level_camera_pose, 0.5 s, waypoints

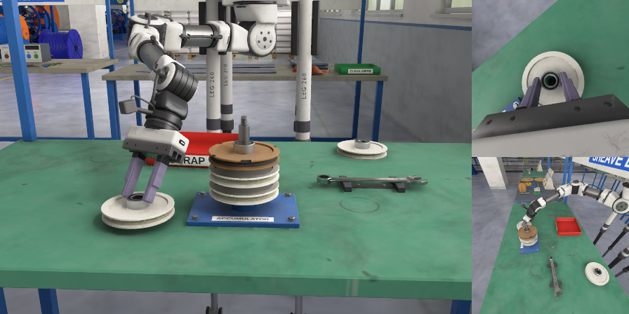R -177 307 757, -28 81 -52, -87 1 50, 39. Base. Camera 358, 0 30 95, 100 1 0
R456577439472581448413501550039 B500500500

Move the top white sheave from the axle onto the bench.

R456580440472581448413501550065 B501500499
